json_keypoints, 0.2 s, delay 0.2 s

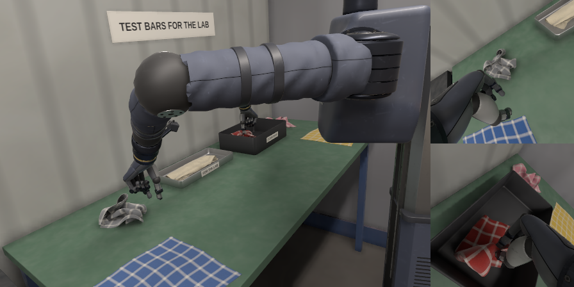R 472 -680 86, 12 15 -98, -24 -96 -17, 0, tips 11 30 124, 18 43 123, 6 45 63, -10 43 56, -22 42 51. L 582 103 133, -21 -7 -98, -93 34 17, 16, tips 15 -25 124, 15 -68 125, 6 -44 74, -10 -40 66, -22 -39 59. Base. Camera 156 809 530, 29 -90 -31, -96 -28 -9
{"right": {"points": [458.0, -697.5, 203.4, 474.6, -670.3, 87.2, 469.9, -689.4, 83.8], "thumb": [11.1, 29.6, 124.1], "index": [18.0, 43.4, 123.0], "middle": [6.3, 44.8, 62.8], "ring": [-9.7, 42.5, 55.9], "little": [-22.0, 41.6, 50.7]}, "left": {"points": [607.0, 112.0, 250.2, 565.7, 109.5, 136.1, 599.0, 97.3, 130.0], "thumb": [14.8, -25.0, 124.5], "index": [15.1, -68.5, 125.5], "middle": [6.5, -43.5, 73.9], "ring": [-9.9, -40.0, 66.1], "little": [-21.5, -39.4, 59.2]}, "base": [0.0, 0.0, 0.000]}

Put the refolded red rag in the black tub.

{"right": {"points": [448.9, -728.7, 180.6, 470.8, -694.2, 67.3, 467.0, -713.2, 62.5], "thumb": [16.1, 40.7, 121.5], "index": [18.9, 36.3, 120.1], "middle": [6.3, 44.5, 62.9], "ring": [-9.9, 41.9, 56.3], "little": [-21.6, 41.6, 50.7]}, "left": {"points": [606.9, 112.2, 250.0, 565.5, 109.7, 135.9, 599.0, 97.5, 129.8], "thumb": [14.5, -24.4, 124.7], "index": [14.9, -68.0, 125.4], "middle": [5.7, -43.6, 74.1], "ring": [-9.9, -40.8, 65.9], "little": [-21.3, -39.5, 59.3]}}
